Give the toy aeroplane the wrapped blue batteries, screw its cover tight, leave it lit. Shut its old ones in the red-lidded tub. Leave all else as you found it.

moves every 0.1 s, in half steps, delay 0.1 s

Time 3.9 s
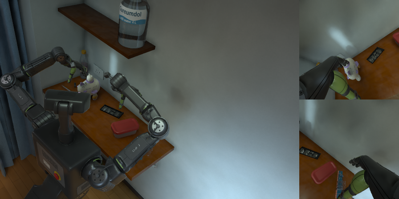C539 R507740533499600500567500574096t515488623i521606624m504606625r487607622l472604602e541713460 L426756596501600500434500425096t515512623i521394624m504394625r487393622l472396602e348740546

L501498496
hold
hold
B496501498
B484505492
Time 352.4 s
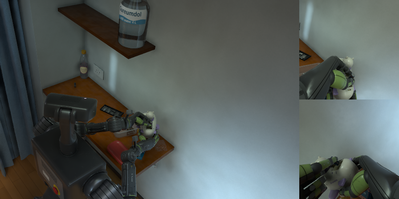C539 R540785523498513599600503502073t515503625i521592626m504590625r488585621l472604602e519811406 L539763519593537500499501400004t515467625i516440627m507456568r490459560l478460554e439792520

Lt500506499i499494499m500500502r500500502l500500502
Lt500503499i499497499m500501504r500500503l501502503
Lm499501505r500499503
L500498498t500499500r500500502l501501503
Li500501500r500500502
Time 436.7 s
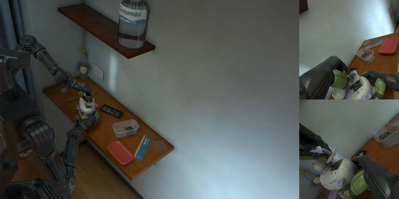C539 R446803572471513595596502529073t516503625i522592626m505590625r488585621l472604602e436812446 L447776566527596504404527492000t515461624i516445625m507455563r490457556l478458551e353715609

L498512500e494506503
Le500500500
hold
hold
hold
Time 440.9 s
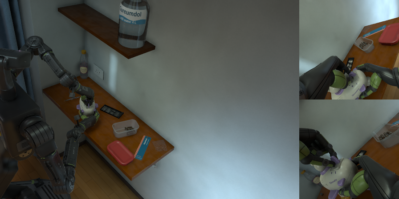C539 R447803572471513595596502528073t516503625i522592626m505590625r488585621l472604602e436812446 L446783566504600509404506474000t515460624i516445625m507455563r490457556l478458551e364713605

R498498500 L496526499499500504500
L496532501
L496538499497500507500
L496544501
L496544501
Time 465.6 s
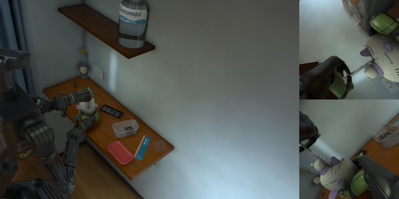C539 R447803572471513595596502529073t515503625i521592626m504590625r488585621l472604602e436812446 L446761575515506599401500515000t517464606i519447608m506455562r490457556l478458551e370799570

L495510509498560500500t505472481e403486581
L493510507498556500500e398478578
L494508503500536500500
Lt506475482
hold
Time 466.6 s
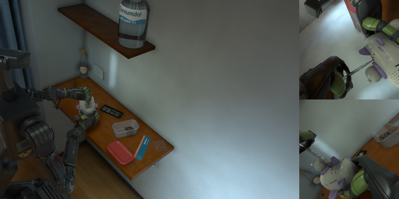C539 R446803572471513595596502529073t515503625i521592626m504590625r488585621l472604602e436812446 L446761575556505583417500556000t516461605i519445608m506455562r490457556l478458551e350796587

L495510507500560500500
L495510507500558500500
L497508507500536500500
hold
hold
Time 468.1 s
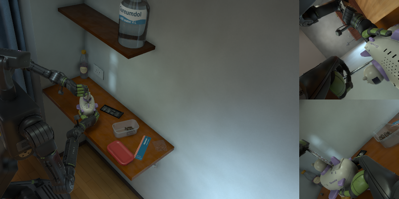C539 R446803572471513595596502529073t515503625i521592626m504590625r488585621l472604602e436812446 L446762573599503517483501599000t516461605i519445608m506455562r490457556l478458551e325748613

L500506502500510502500
hold
L500506500
Lt507475483i509530467
L502506500502514500500
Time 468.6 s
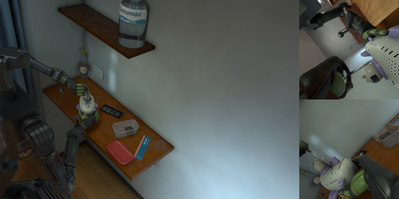C539 R446803572471513595596502529073t515503625i521592626m504590625r488585621l472604602e436812446 L446763573600504509491501600000t516461605i519445608m506455562r490457556l478458551e326741614

L502504500502538500500
L502506502502556502500
L503506504503560504500
L501498504503546504500
L500484500
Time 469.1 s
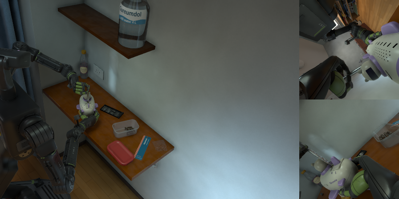C539 R446803572471513595596502529073t515503625i521592626m504590625r488585621l472604602e436812446 L446763573595505470530500595000t516461605i519445607m506455562r490457556l478458551e337731614

L502478498502486500500
L501482496502454500500t505477486i508529470e445494500
L501490496504434499500t504481489i507527474r500499499l500499499e433514500
L499498496504438501500t505478487i508528471e445546500
Re496494501 L497500496503454504500t506475484i509529468
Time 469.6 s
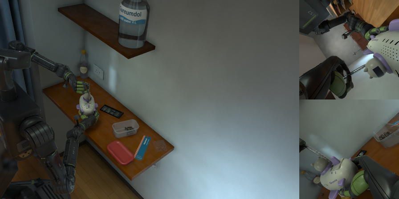C539 R446803572471513595596502528073t515503625i521592626m504590625r488585621l472604602e437813446 L447760573600506500500498600000t517462605i519446607m506455562r490457555l478458550e331730614

L497502496500466502500r500500501l501500501
L499500496500470500500t505477486i508529470
L499504496500472502500
L499500494502472502500t505475484i509529468
L499500496502470500500t504477486i508529470r500500499
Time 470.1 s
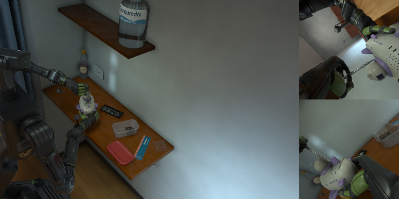C539 R446803572471513595596502529073t515503625i521592626m504590625r488585621l472604602e436812446 L447760574595507531470497595000t518462605i519446607m506455562r490456556l478458551e325753612

L502498498500464500500t505476484i509529468e529598467
L503498495500450500500t505475484
L503498493502436500500
L503496495502428500500
L505496493502422500500
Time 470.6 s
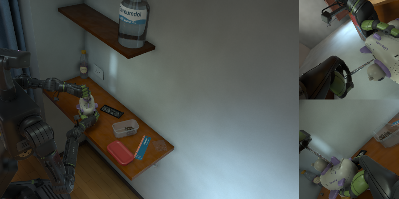C539 R446803572471513595596502529073t515503625i521592626m504590625r488585621l472604602e436812446 L447759575572506569431496572000t518462605i519445607m506455562r490456555l478458551e338781602

L505498493502414500500
L503498491500424500500
L500498490500446502500
L499500492502466502500
L499500496502480500500t504477486i508529469
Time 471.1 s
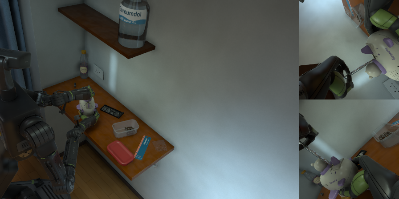C539 R446803572471513595596502529073t515503625i521592626m504590625r488585621l472604602e436812446 L446759576517507598402497518000t518462605i519445607m506455562r490456555l478458551e370793579

L500500498t504481490i508527474m500499499l500500499
L500500498500498500500t503485493i507525477m500499498r500499498l500499498
Lt502489496i505522481
Lt502493498i505519484l500500499
Lt502491497m500500501r499500500l500501501
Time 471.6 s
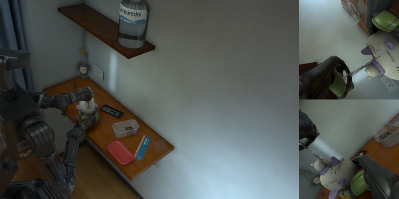C539 R446803572471513595596502529073t515503625i521592626m504590625r488585621l472604602e436812446 L446760576511507599401497511000t518464606i519447607m506454561r490456554l478457549e374793576

L498496498500510500500
L497496496498528500500t501487495i504516485r500500501
L497498496498524500500
L500500498500496500500
L502502498500480500500
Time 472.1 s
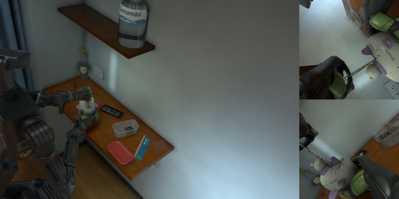C539 R446803572471513595596502529073t515503625i521592626m504590625r488585621l472604602e436812446 L446759575523508597403497523000t518466607i519448607m506454562r490456555l477458550e369794579

Rt505554487 L501500496500482500500
L499500496500490500500
L498498498
hold
hold
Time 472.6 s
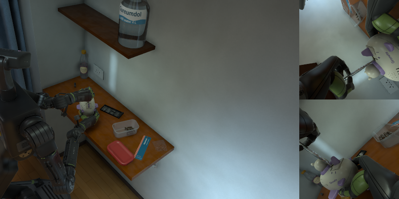C539 R447803572471513595596502529073t516503625i521592626m504590625r488585621l472604602e436812446 L446760575512508599401497512000t518466607i519448607m506454562r490456555l477458550e374794575

hold
hold
L500496500498518500500
L500494500498530500500
L498496500498510500500
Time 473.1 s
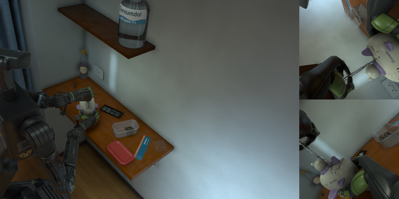C539 R447803572471513595596502529073t516503625i521592626m504590625r488585621l472604602e436812446 L447760574520509598402497521000t518466607i519448607m506454562r490456555l477458550e372794577

L498500500500486500500
L502500498500480500500
L501500496500486500500
hold
hold
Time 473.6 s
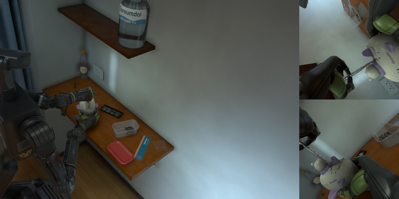C539 R447803572471513595596502529073t516503625i521592626m504590625r488585621l472604602e436812446 L447760574513509599401497513000t518466607i519448607m506454562r490456555l477458550e374794575

hold
hold
L498498500
L498500500
L496508503498498498500
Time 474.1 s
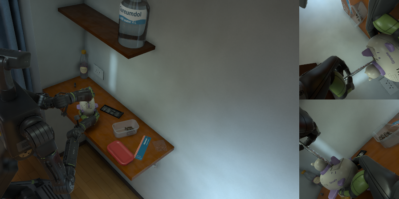C539 R447803572471513595596502529073t516503625i521592626m504590625r488585621l472604602e436812446 L446760575513509599401497513000t518466607i519448607m506454562r490456555l477458550e374794575

Rt503554487 L497514505496498499500
Lt502486494i504516486m500501501r500501501
L498508502t503483491i505518483l501500501
Lt504479489i505521481
Lt504476486i506523477
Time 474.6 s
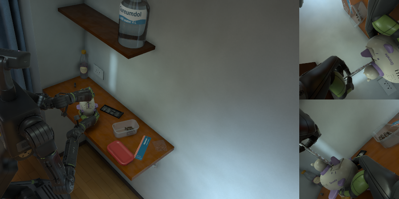C539 R446803572471513595596502529073t516503625i521592626m504590625r488585621l472604602e436812446 L446761575512511599401498512000t517465606i519448607m506455562r490457556l478458551e373795575

Lt505474484i507524474
L500508500t506472482i508526471
Lt506472482i508527469
hold
L498508502498504500500
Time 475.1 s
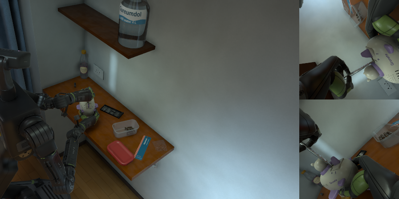C539 R446803572471513595596502529073t516503625i521592626m504590625r488585621l472604602e436812446 L446761575512511599401498512000t516463606i519447608m506455563r490457556l478458551e373795575

L494508503498520498500
L492508503497538496500e432504549
L490508503497548496500
L491510505499550496500
L492510503502552498500
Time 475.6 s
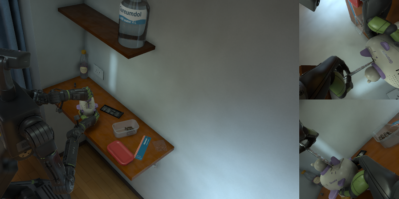C539 R446803572471513595596502529073t515503625i521592626m504590625r488585621l472604602e436812446 L446761575540511591408502540000t516462606i519446608m506455563r490457556l478458551e362795583

L494510501500548498500
L496510501500530500500
hold
hold
hold
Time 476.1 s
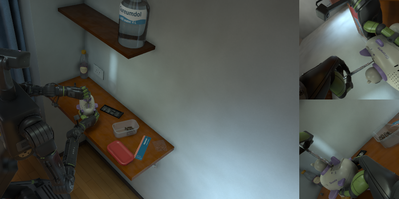C539 R446803572471513595596502529073t515503625i521592626m504590625r488585621l472604602e436812446 L446761574563509577422502563000t516462606i519446608m506455563r490457556l478458551e345790594

hold
hold
L501512504498520502500
L501512504496542503500
L497512507498550500500t507475483i509529468
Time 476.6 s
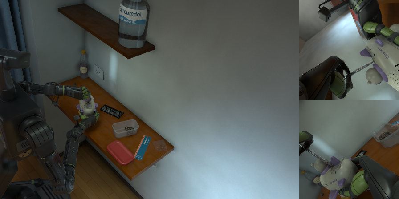C539 R446803572471513595596502529073t515503625i521592626m504590625r488585621l472604602e436812446 L446761574570509570429502571000t516462605i519446608m506455563r490457556l478458551e342788596

L497512507500550500500
L497512505500550500500
L497512505500546500500
L497510509498528500500
L499508508498510500500
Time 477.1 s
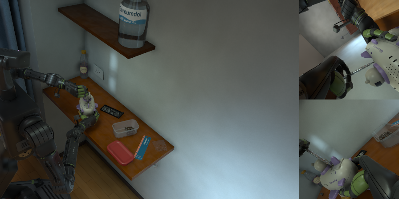C539 R446803572471513595596502529073t515503625i521592626m504590625r488585621l472604602e436812446 L446762573594508534466502594000t516462605i519446608m506455563r490457556l478458551e325765609

hold
L502510500
L502510500500502502500
L502510498500512502500
L502508500498522502500
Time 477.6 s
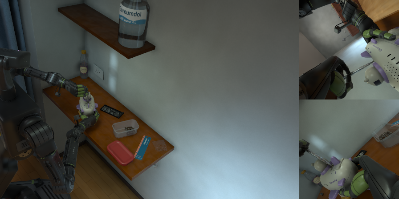C539 R446803572471513595596502528073t515503625i521592626m504590625r488585621l472604602e436812446 L446762573595508530470502595000t516462605i519446607m506455563r490457556l478458551e323760610

L503506504498526502500
L503506506498530500500e522394513
L503506506500538500500
L501506504500542500500
L501506504500542500500
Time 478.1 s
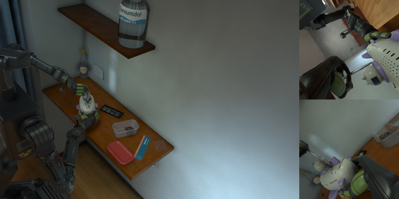C539 R446803572471513595596502529073t515503625i521592626m504590625r488585621l472604602e436812446 L446763573600509501499503600000t516462605i519446607m506455563r490457556l478458551e328735614

L500506502500530502500
hold
hold
L500508498502500500500
hold
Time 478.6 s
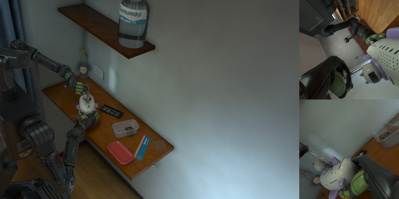C539 R446803572471513595596502528073t515503625i521592626m504590625r488585621l472604602e436812446 L446763573598510484516503599000t516462605i519446607m506455563r490457556l478458551e334728614

L500508498500502500500
L502508500500518500500
L500508502500538500500
L500496502500534502500
L500484500
L501480496504480499500
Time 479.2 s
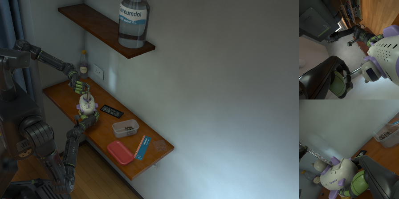C539 R446803572471513595596502529073t516503625i521592626m504590625r488585621l472604602e436812446 L445763573593510466534503594000t516462605i519446607m506455563r490457556l478458551e341726613

L501484494508450497500t506478487i508528470r499499499l500500499
L499490494508434497500t505481490i507526474m500499499e428522503
L497498496506442499500t505478487i508528471m500499500
L497502494505458503500t505475484i509529468
L499502494502468502500
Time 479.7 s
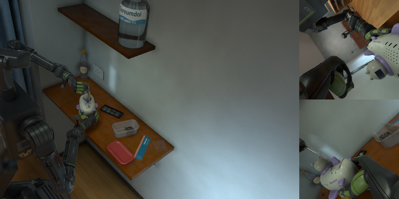C539 R446803572471513595596502529073t516503625i521592626m504590625r488585621l472604602e436812446 L447760573599509504496498600000t518462606i519446607m506455562r489456555l478458550e329730614

L499500494500470502500
L497502494500472502500t504478487i508527471
L497500494502472502500t505475484i509529467e499612482
L501500496502470500500
L504500497500466500500i509529468l501500501
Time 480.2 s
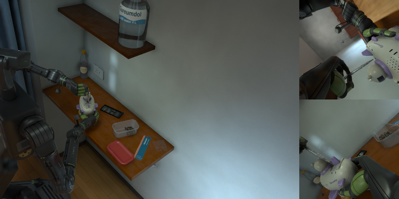C539 R446803572471513595596502529073t516503625i521592626m504590625r488585621l472604602e436812446 L447760573594510532468496595000t518462605i519446607m506454562r489456555l478458550e325755612

L505498495500452500500
L505498493502438500500
L505496495502430500500
L505496495502424500500
L505496493500416500500
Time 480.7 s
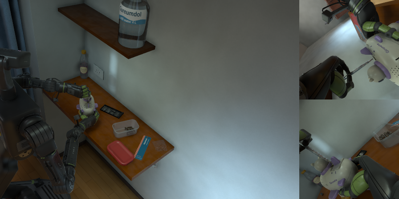C539 R446803572471513595596502529073t516503625i521592626m504590625r488585621l472604602e436812446 L447760575569510572428496569000t519462605i519446607m506454562r489456556l478458551e344781601

L503498491500422500500
L502500490502442502500
L501500492502462502500
L499500496502480500500t503478487i508528470
L500500498502490500500t503482491i507526474m500500498r500500499l500500499
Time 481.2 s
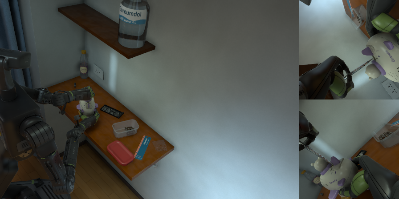C539 R447803572471513595596502529073t516503625i521592626m504590625r488585621l472604602e436812446 L446760575517510598402497517000t519462605i519446607m506454562r489456556l478458551e373789581

Lt502486494i506523478r500499498l500499498
Lt501491497i505521482
Lt502492498i505519484r500500499
Lm500500501r500500501l500501501
L498498500500506500500t501487496
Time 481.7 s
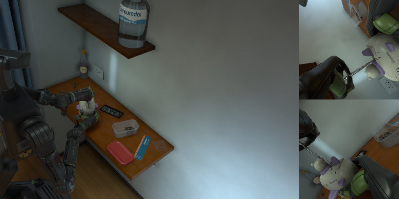C539 R446803572471513595596502529073t516503625i521592626m504590625r488585621l472604602e436812446 L446760575512510599401497513000t518466607i519448607m506454560r490456554l478457549e375789580

L496496503498520500500
L494496503498522500500
L496498501498500500500t501486494i504516485m500500501r500501500l501500501
L500502498500482500500
L501502496500482500500
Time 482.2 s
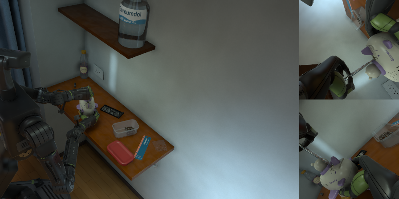C539 R446803572471513595596502529073t516503625i521592626m504590625r488585621l472604602e436812446 L446760575520511597402497521000t518467608i519449607m506454562r490456555l477458550e372789582

L500500498500488500500
hold
hold
hold
hold
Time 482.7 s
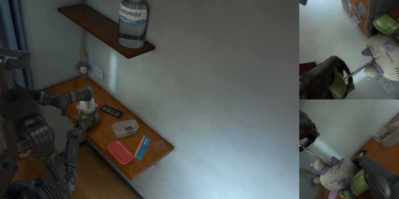C539 R447803572471513595596502529073t516503625i521592626m504590625r488585621l472604602e436812446 L446760575511511599401497511000t518467608i519449607m506454562r490457556l478458551e375789580

hold
L500496500500518502500
L500492500500532502500
L498496502500512500500t501484492i504517485
L498500500500484500500t501485493i504516486
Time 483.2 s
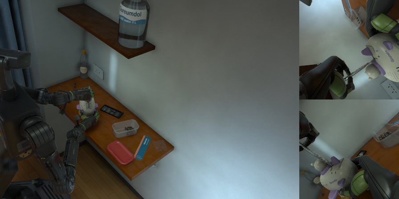C539 R447803572471513595596502529073t516503625i521592626m504590625r488585621l472604602e436812446 L446760575522511597403495523000t518467608i519449607m506454562r490457556l478458551e371789583

L500502498500480500500
L501500496500486500500t501486494
hold
hold
L496498501
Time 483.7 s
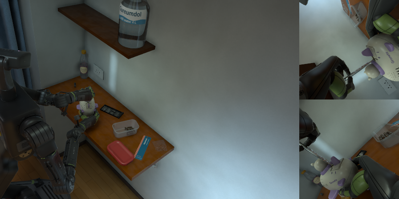C539 R447803572471513595596502529073t516503625i521592626m504590625r488585621l472604602e436812446 L446760575512511599401496512000t518466607i519448607m506454562r490457556l478458551e376789579

hold
hold
L498508502498500498500
L497514505494504499500
L495512505494524499500
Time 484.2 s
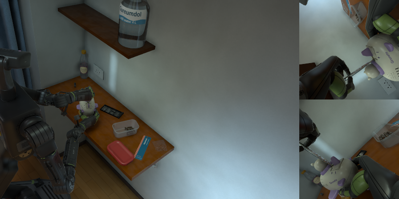C539 R447803572471513595596502529073t516503625i521592626m504590625r488585621l472604602e436812446 L446761575512512599401496512000t518466607i519448607m506454562r490457556l478458551e375790579

L494510503496544499500t502482491i504518484
L493510505499554496500t503478488i505520481e402496563
L493510505499556496500t505475485i506522478e393482569
L494510503500556498500t505473482i506524475e389470567
L496510503500558500500t506472481i508526471
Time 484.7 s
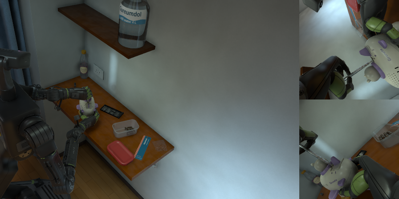C539 R446803572471513595596502529073t516503625i521592626m504590625r488585621l472604602e436812446 L446762575547513587412500547000t516465606i519448607m506454562r490457556l478458551e356789591

L498512502500558500500t506472481i508527469
L496510503498554500500t506472482
L496510503498532502500
L498510502500512502500
hold
